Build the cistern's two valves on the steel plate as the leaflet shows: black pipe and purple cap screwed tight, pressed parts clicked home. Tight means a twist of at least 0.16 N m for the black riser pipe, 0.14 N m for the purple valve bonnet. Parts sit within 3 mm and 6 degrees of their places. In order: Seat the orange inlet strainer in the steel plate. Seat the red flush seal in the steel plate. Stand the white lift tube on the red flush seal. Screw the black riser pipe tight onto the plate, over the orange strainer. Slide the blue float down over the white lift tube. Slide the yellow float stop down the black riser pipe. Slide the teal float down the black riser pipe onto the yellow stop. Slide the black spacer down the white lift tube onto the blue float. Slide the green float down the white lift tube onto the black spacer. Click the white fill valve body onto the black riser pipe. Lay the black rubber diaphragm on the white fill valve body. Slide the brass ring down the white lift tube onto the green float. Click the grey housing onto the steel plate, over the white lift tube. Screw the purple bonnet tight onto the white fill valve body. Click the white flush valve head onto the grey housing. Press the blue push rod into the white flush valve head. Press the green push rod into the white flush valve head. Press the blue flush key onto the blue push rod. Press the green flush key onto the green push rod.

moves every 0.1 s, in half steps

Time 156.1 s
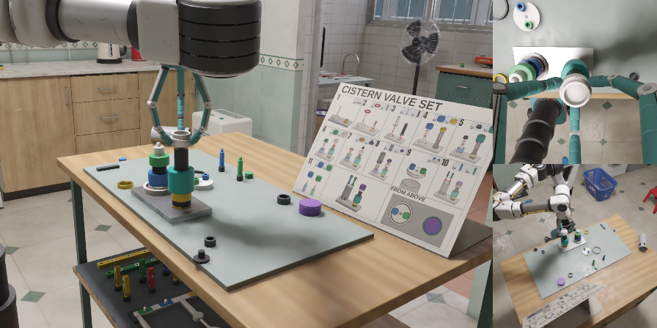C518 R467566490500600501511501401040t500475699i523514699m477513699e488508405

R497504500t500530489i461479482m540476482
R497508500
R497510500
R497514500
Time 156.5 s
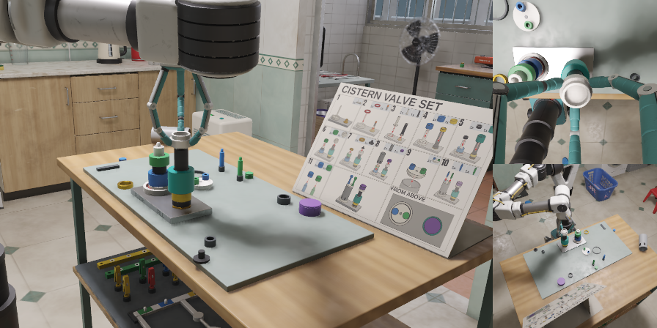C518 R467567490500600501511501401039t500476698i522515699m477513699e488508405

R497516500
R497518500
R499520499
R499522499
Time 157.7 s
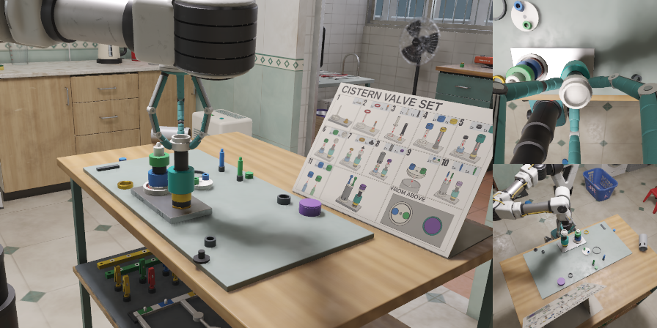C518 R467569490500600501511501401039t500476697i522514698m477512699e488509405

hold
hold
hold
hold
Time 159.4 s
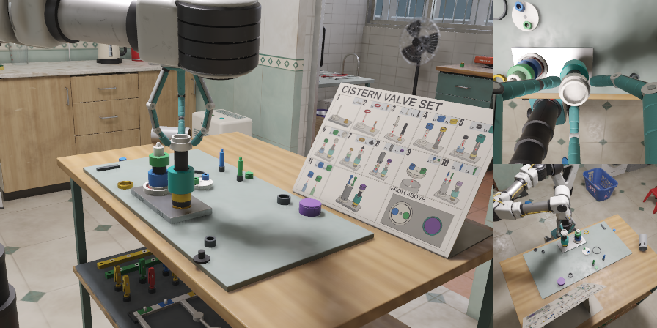C518 R467566490500600501511501401050t500469698i527516698m472515699e488508405

R502440484
R507436463t500498501
R516456427t500500501
R526484396i501500501
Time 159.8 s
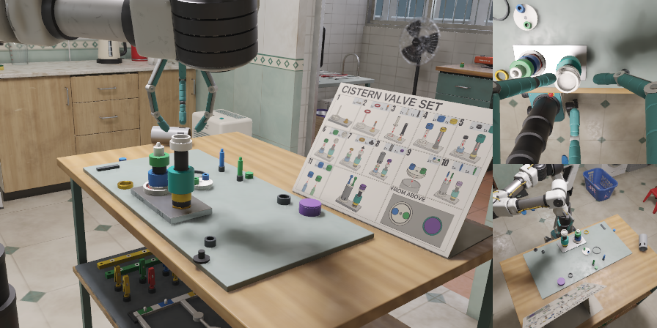C518 R469557485500600501511501401059t500464699i530518699m469518699e486505401

R534514372
R537534361
R537548361497500500500
R535562362
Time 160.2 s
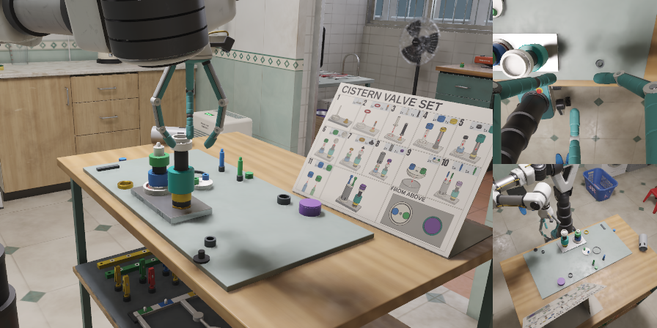C518 R475562464500600501511501401060t500464699i531519700m469518699e471501376

R532578374e376462389
R529594385e387468409
R523610407
R516618430
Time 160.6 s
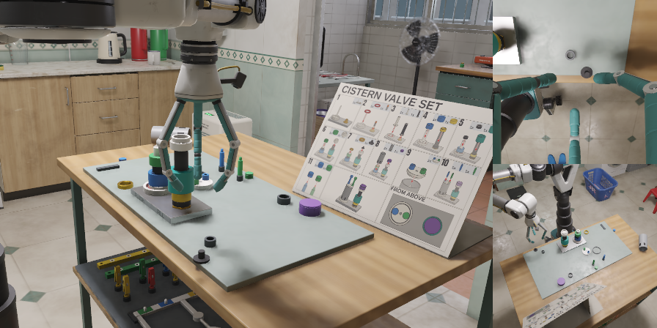C518 R480576445500600500511500401060t500464699i531518700m469518699e453496361

R510614455
R504598475
R499572490
R497548497
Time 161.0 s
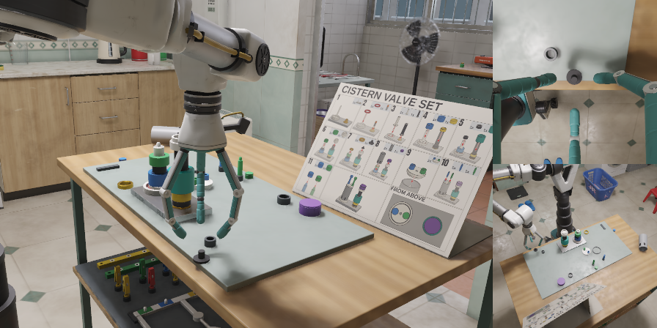C518 R482593439499600500511500401060t500464699i531518700m469518699e451495360

R497524500
R497510500
hold
hold
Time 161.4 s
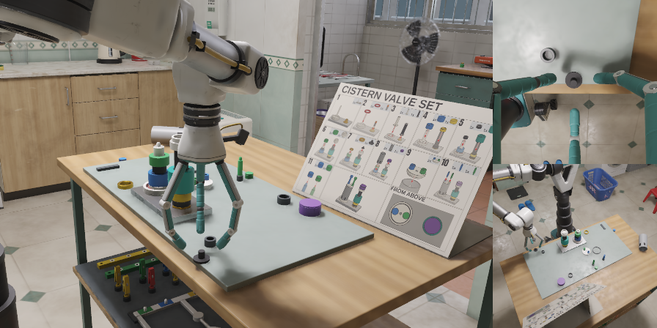C518 R482597439500600500511500401060t500464699i531518700m469518699e452495360

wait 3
R499496501
hold
hold
R499506501t500505500i495497500m504498501
R499514501500502500500
R497520500t500505500i495497500m504498500
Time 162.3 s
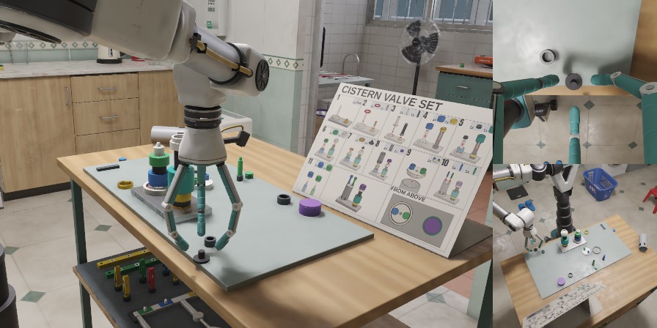C518 R482598439500600500511500401051t500468700i527516700m472516700e453495360

R497520500t500505500i495497500m505497500
R496518501t500505500i495497500m505497500
R496516501t500505500i495497500m505497500
R497514503t500505500i495497500m505497500
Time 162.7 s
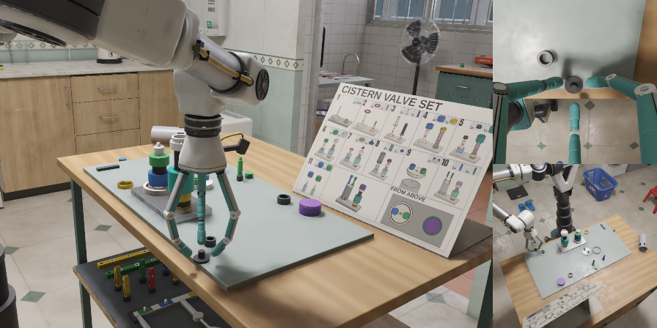C518 R482601439500600500510500401037t500475699i521512700m478512700e454496361

R497512500t500505500i495497500m505497500
R497508500t500505500i495497500m505497500
R497506500t500505500i495497500m505497500
Rt500505500i495497500m505497500
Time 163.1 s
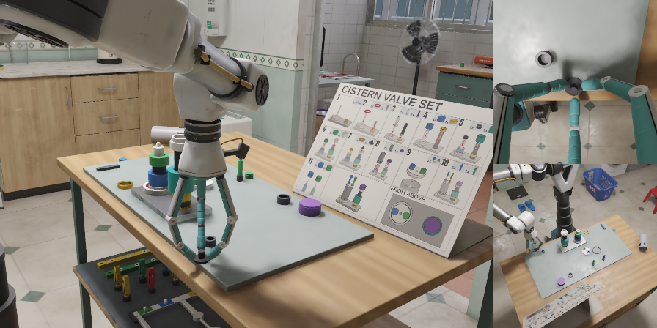C518 R482603439500600500510500401022t500482699i514508700m485509700e454496362

Rt500505500i495497500m505497500
Rt500505500i495497500m505497500
Rt500505500i495497500m505497500
Rt500505500i495497500m505497500
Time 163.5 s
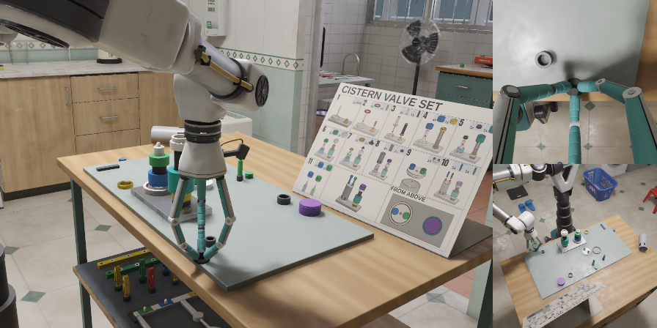C518 R482603439500600500510500401010t500488700i509505700m490505700e455496362

Rt500501499i498499499m502499499
Rt500504498i493496497m507496497
R497496500501500499500t500509497i488493495m512493495
R497484500t500510497i487492495m513493495
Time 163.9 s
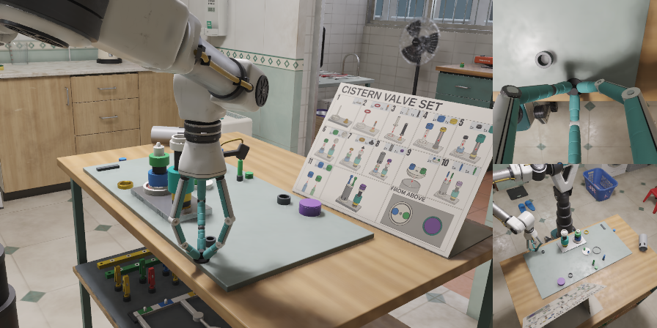C518 R482603439500600500510500401007t500489699i508505700m492505700e454496362

R496462501e482498490
R494430511e482498490
R491396528e489504494
R483374552500498500500
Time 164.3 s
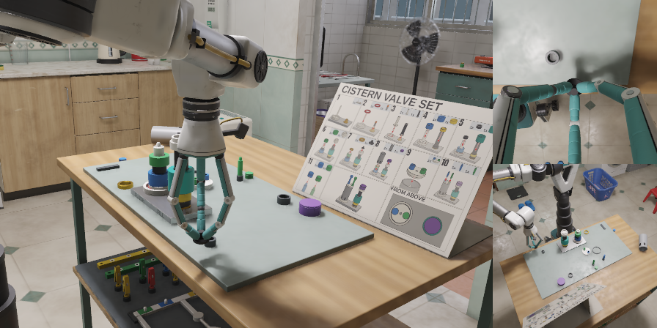C518 R482592441500600501510501401007t500489699i508505700m492505700e452496360

R475366576
R469374598
R464386616
R459396629
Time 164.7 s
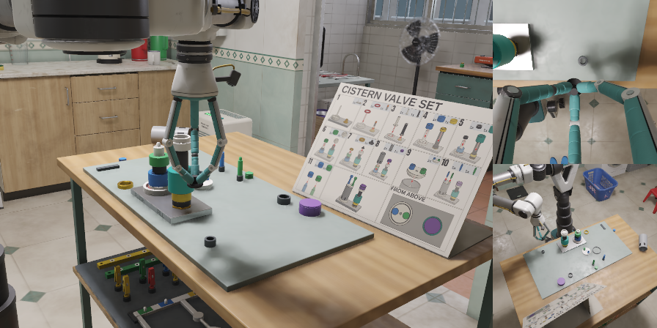C518 R477572457501600501511501401007t500489699i508505700m492505700e461499367

R457406636
R456414637
R458424630e600516650
R462442615
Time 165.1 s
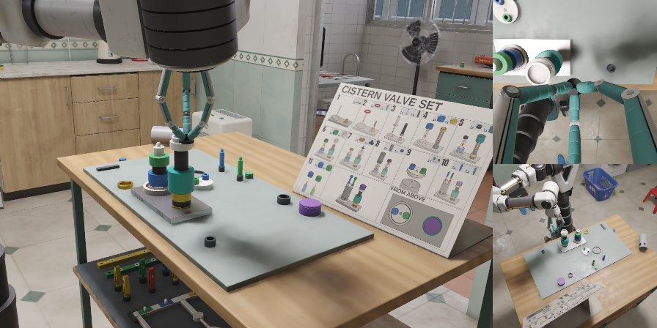C518 R471559478500600500511500401007t500489699i508505700m492505700e481504390

R466466595
R475492567
R483512541
R492520518
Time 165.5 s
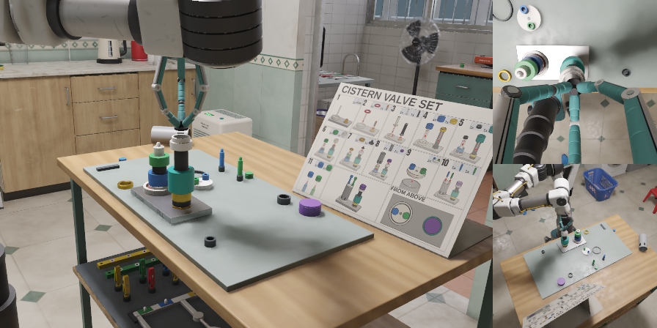C518 R467558489500600500511500401007t500489699i507505700m492505700e489505406

hold
R496506501
hold
hold
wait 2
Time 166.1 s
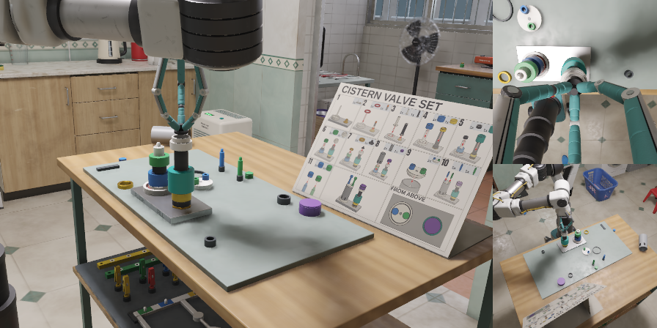C518 R467559490500600500511500401007t500489699i507505700m492505700e489506406

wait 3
R497500500
R497504500
R497508497
R497510497
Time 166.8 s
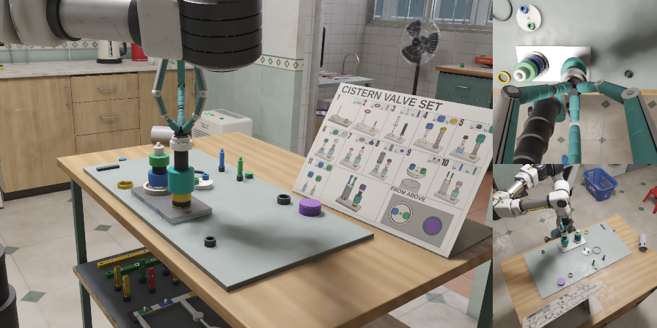C518 R467560490500600500511500401007t500489699i507505700m492505700e489506406

R497510500
R497510500
R497510503
R497510500
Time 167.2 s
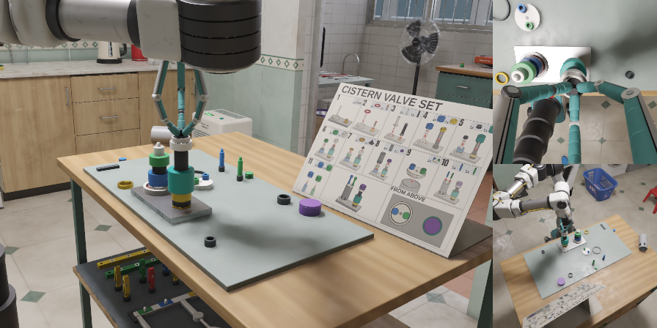C518 R467562490500600500511500401007t500489699i507505700m492505700e489507406

R497508500
hold
hold
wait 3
Rt500504498i494496497m506497497
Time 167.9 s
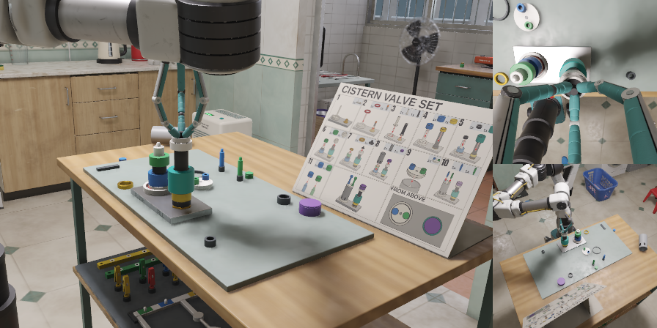C518 R467563490500600500511500401007t500489699i507505700m492504700e488507405

R497496500t500501500i500500501m500500501
R497494500t500499500i501500500m499500500
Rt500499500i501501500m499501500
R497492500t500498499i502501499m499501499
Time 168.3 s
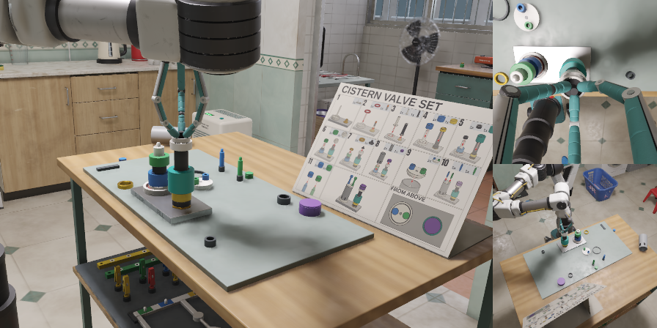C518 R467563489500600500511500401011t500487699i509506700m490505700e488507405

R496488501t500497500m498501500
R494470503t500492501i508505500m493504500
R487452509t500487501i513507500m488507500
R465452533t500484500i515509500m486509500
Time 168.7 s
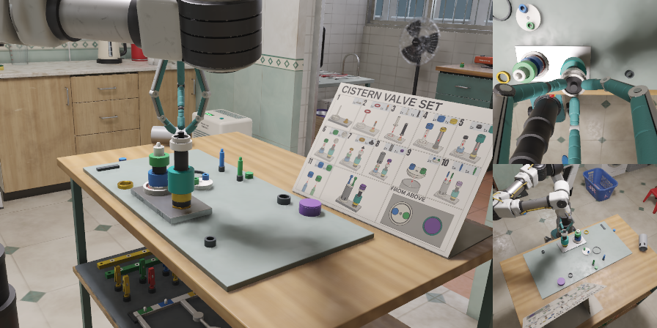C518 R467559490500600501511501401029t500478700i517510700m482510700e489506406

R437466559t500483500i515508500m485509500
R410500585i511506500m489507500
R392530601t500495500e526514651
R383554607
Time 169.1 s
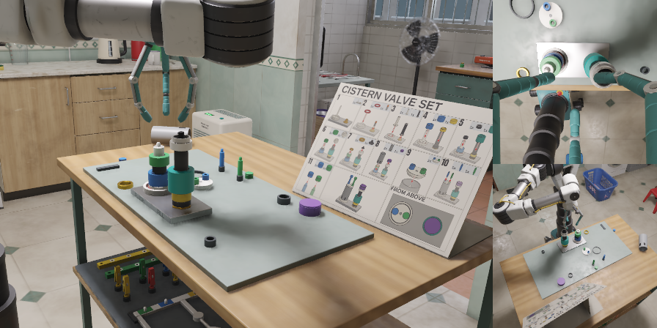C518 R455557501500600500511500401064t500461700i533519700m467519700e494507425

R381568607500502500500
R386586601
R395600593
R411620578
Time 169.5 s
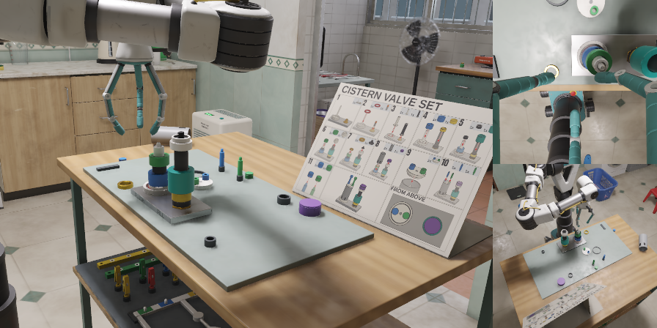C518 R437570518501600499510499401065t500461700i533519700m467520700e493513453

R429630561501500501500
R452628540
R472614523
R487586509
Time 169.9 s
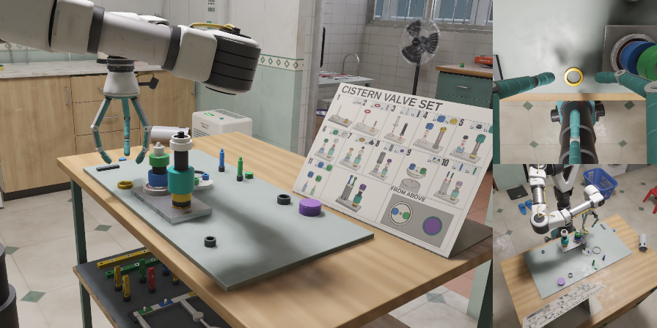C518 R428591526500600499510499401065t500461700i533519700m467520700e489525463

R494560503
R496532498
R497514500
hold
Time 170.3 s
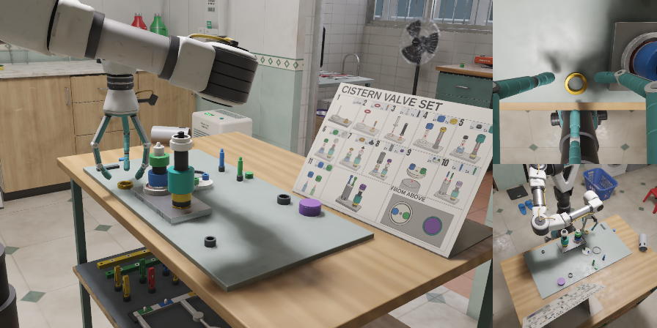C518 R428599527500600500510500401065t500461700i533519700m467520700e488529462

hold
R497498500
hold
R497504500t500505500i495497500m505497500
R497514497
R497524497t500505500i495497500m505497500
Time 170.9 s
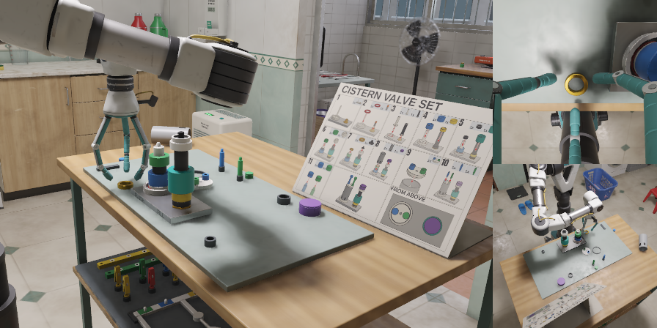C518 R428600527500600500510500401056t500465700i530517700m470517700e488530462

R499526496t500505500i495497500m505497500e499504493
R499524499t500505500i495497500m505497500
R499518499t500505500i495497500m505497500
R499510501t500505500i495497500m505497500
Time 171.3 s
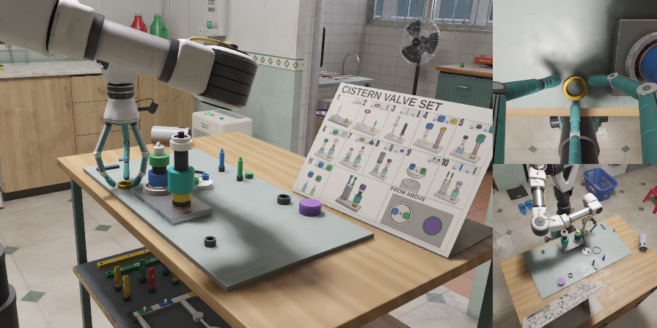C518 R428604526500600500510500401043t500472700i523513700m476514700e488531462

Rt500505500i495497500m505497500
Rt500505500i495497500m505497500
R497500500t500506500i500500499m501499500
Rt500504499i494496498m506496498
Rt500509497i487492496m513492496
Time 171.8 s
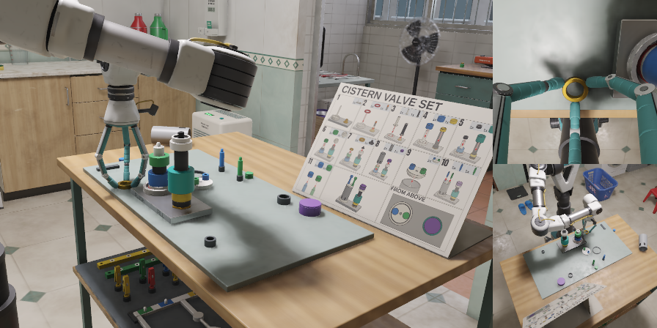C518 R428605526500600500510500401034t500477700i521512700m480512700e488531461

Rt500513495i480488493m519489493
Rt500514495
R497488500t500513496m519490493
R497470500500498500500i482490494
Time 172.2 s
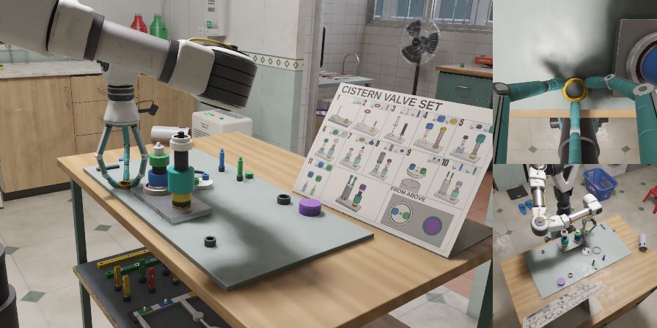C518 R428604526500600500510500401032t500478699i520511699m481512700e488531461

R501440499
R507406493
R519382488
R533368477
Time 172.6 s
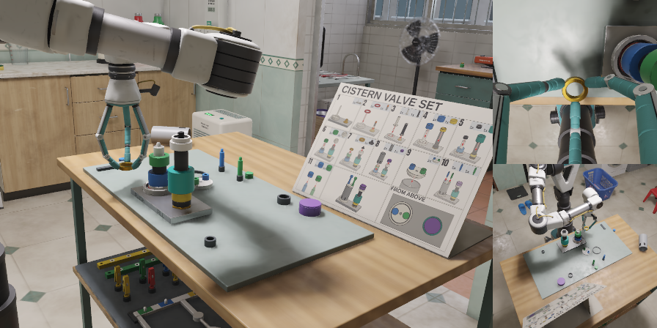C518 R430590525500600500511500401032t500478699i520511699m481512699e490525461

R553370466
R571376456
R582396447
R585418445
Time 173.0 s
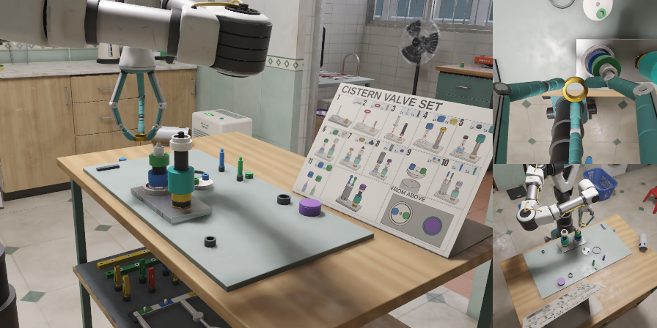C518 R442571518500600500511500401032t500478699i520511699m481512699e494514450

R575454451
R556494464499500499500i481491494
R536522477
R516532488
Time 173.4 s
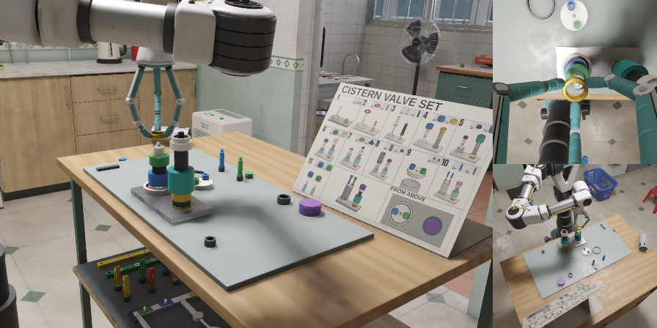C518 R451570512500600500511500401032t500478699i520511699m481512699e494512437

R504526496
hold
hold
hold
hold
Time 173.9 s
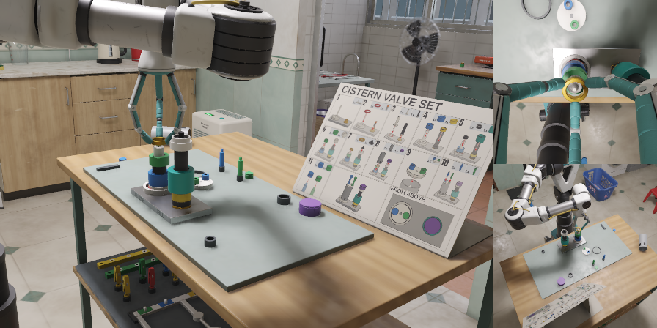C518 R452572512500600500511500401032t500478699i520511699m481512699e494513436

hold
R497502500
R496506498
R496510498
R496512498t500512497i480491493m518489493
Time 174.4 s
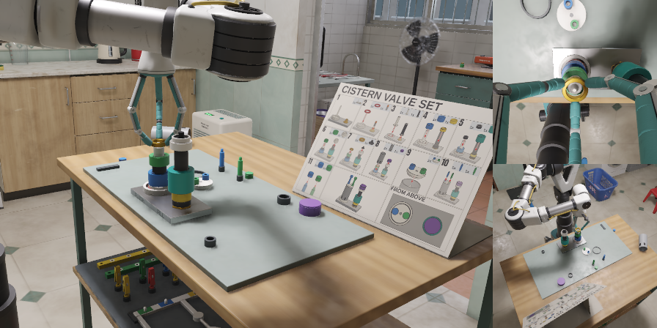C518 R452574512500600500511500401032t500478699i520511699m481512699e494514436

R497512500
R497512500
R497512500
R497512500
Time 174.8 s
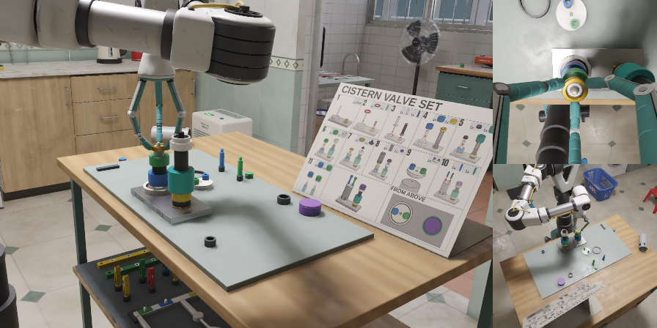C518 R452576511500600500511500401032t500478699i519512699m481511699e494515435

R497512500
R497512500
R496512501
R496510501
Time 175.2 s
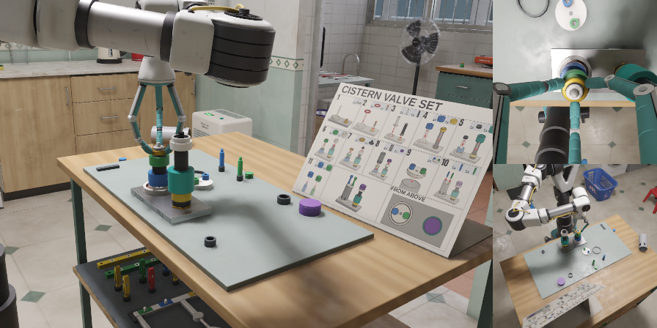C518 R452578511500600500511500401032t500478699i519512699m481511699e494516435

R496506501
R497502500
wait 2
Rt500506498i490495497m510495497
R497496500t500501500i500500501m500500501
Rt500499500i501501500m499500500
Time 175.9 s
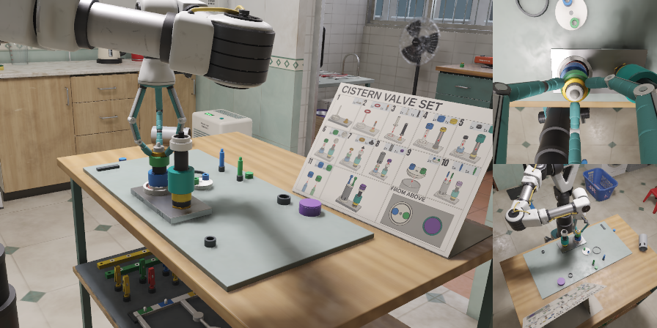C518 R452579511500600500511500401035t500476699i521512700m479512700e494516435

R497494500t500499500i501501500m499501500
R496492501t500498500i501501499m499501499
R496488501t500497500i502501500m498501500
R496474501t500493500i506503500m494504500
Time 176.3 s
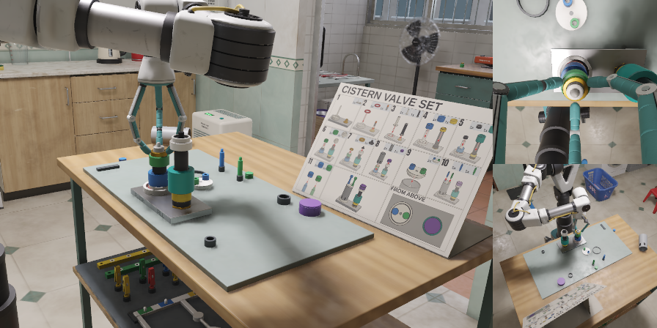C518 R451578512500600500511500401041t500473699i523514699m477513700e494516435

R497456500m494503500e503478494
R497438500i504502500e504468496
R497428500
R497438500
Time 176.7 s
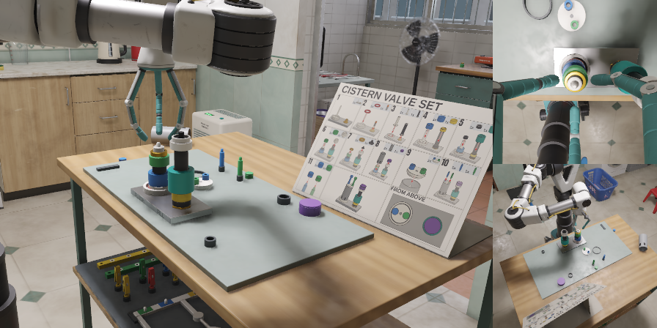C518 R451569511500600500511500401051t500468699i528516700m472516700e494512436

R496452501
R497472500
hold
hold
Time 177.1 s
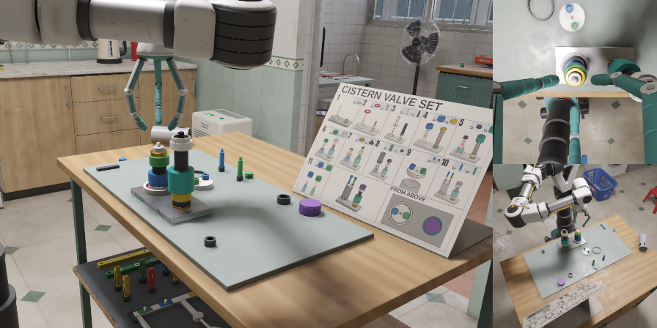C518 R451564511500600500511500401052t500468699i528516700m472516700e495509437

hold
hold
B500503501
B501512505
B503526510
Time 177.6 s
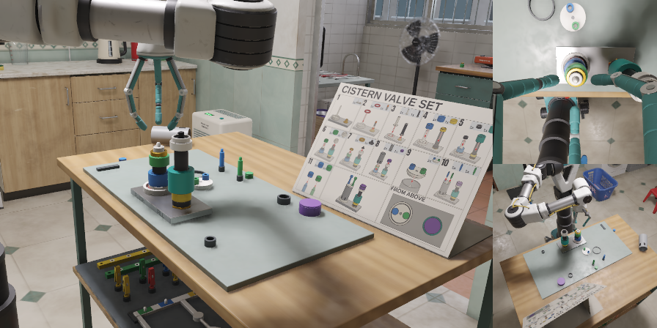C518 R451564512500600500512500401052t500468699i528516700m472516700e494509439

B505540514
B505551518
B506559522
B506564524
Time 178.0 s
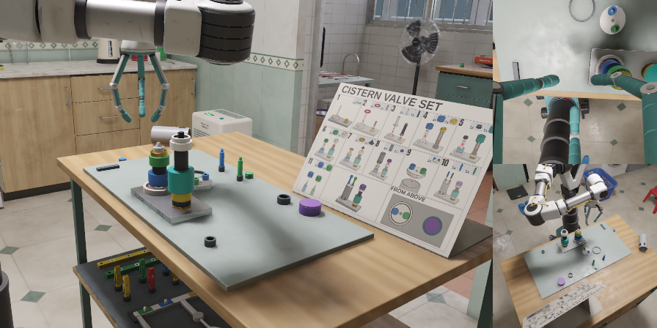C518 R436564533500600500517500401052t500468699i528516700m472516700e483509464

B506565524
B506562524
B506557523
B505550520
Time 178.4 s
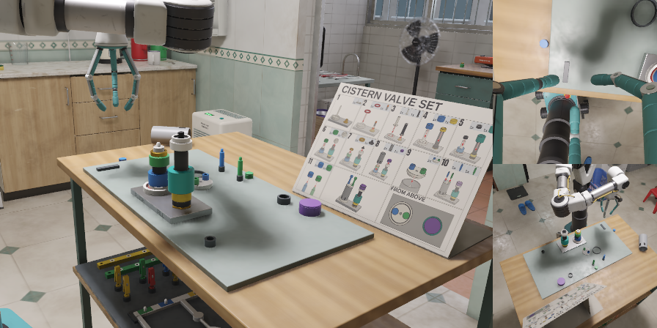C518 R414564560501600500523499403052t500468699i528516700m472516700e467509491

B504540515
B503528510
B502514506
hold
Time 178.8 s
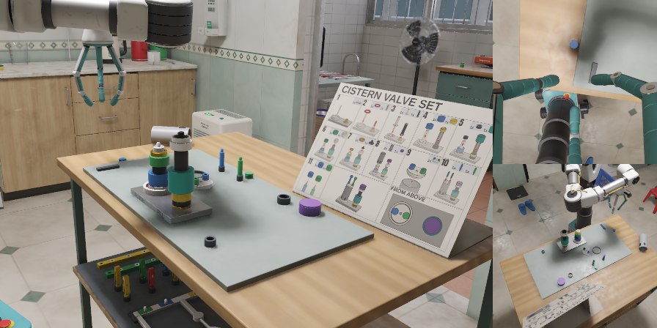C518 R403564572501600499526499404052t500468699i528516700m472516700e459509503

hold
hold
hold
hold
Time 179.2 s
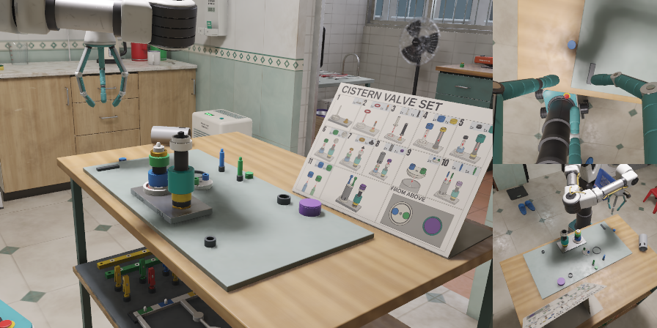C518 R405564570500600500526500404052t500468699i528516700m472516700e459509503

hold
hold
hold
hold
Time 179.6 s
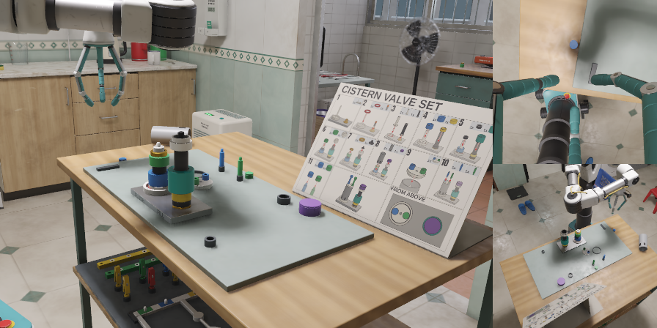C518 R404564571500600500527500404052t500468699i528516700m472516700e459509504

hold
R502484511501502497500t500495501i504502500m497502500
R511472527499504496500t500490501i509505500m492505500
R527478557499510491500t500486500i512507500m488507500e496464537
R544496586500514486500t500484500i514508500m486508500e491464554
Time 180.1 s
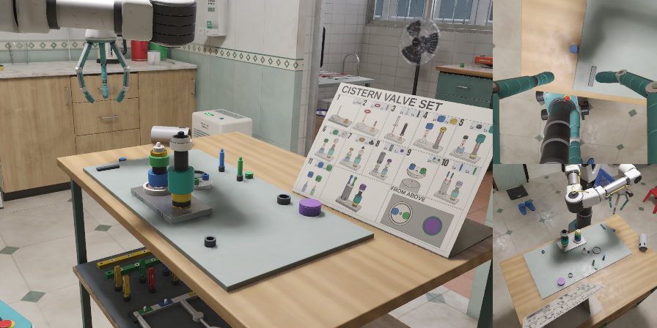C518 R406562574502600500525499403071t500458700i536521700m464521700e458507507

R557518613499518481500t500484500i514508500m485508500e486474572
R566532627500522478500t500487500i512507500m487507500e482490580
R569540634501522477500
R572544635503522476500
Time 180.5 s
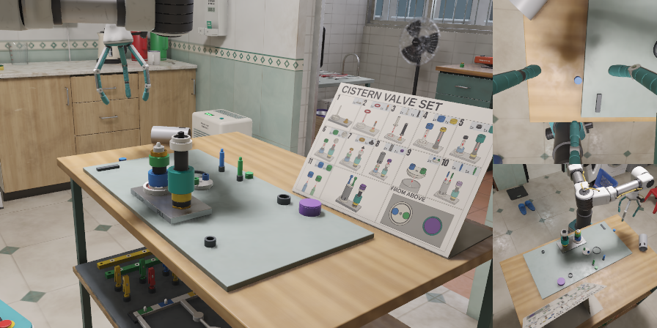C518 R417566593512599498513496401108t500440700i552530700m447530700e455504521

R570546636505522475500
R569548634506522477500
R568556628506522477500
R564562619507520478500
